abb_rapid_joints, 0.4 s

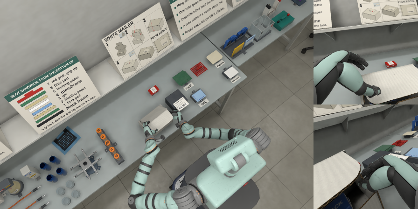R joints 20 12 -43 96 -21 -75 163, 525 -56 904, 76 49 -44, 54 -84 1, 2, tips 12 31 105, 18 47 105, 3 45 106. L joints 33 49 -41 120 34 -60 109, 498 103 1006, 27 -63 -73, -96 -19 -19, 55, tips 12 -5 105, 18 -73 105, 3 -73 105. Torso joints 315. Base. Camera 36 351 2524, 34 -22 -92, -61 -79 -4
T_ROB_R: MoveAbsJ [20.3,12.2,-43.1,95.9,-20.8,-74.5,162.8], vmax, fine, tool0;
T_ROB_R: g_MoveTo 2.4;
T_ROB_R: Set_thumb [11.8,30.8,104.8];
T_ROB_R: Set_index [18.1,47.0,105.5];
T_ROB_R: Set_middle [3.2,44.7,105.7];
T_ROB_L: MoveAbsJ [33.1,48.9,-40.7,120.2,34.4,-59.8,108.6], vmax, fine, tool0;
T_ROB_L: g_MoveTo 55.0;
T_ROB_L: Set_thumb [12.4,-5.2,104.5];
T_ROB_L: Set_index [17.9,-72.7,105.5];
T_ROB_L: Set_middle [3.3,-72.9,105.4];
Set_torso [314.6];
Set_base [0.0,0.0,0.0];

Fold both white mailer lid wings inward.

T_ROB_R: MoveAbsJ [20.3,12.3,-43.2,96.0,-20.7,-74.3,162.8], vmax, fine, tool0;
T_ROB_R: g_MoveTo 0.0;
T_ROB_R: Set_thumb [11.8,38.8,102.8];
T_ROB_R: Set_index [17.4,40.7,103.5];
T_ROB_R: Set_middle [3.5,41.5,104.3];
T_ROB_L: MoveAbsJ [46.2,47.7,-49.4,108.0,47.3,-51.6,92.3], vmax, fine, tool0;
T_ROB_L: g_MoveTo 54.8;
T_ROB_L: Set_thumb [12.7,-5.4,104.3];
T_ROB_L: Set_index [17.8,-72.9,105.4];
Set_base [-0.1,0.2,0.0];
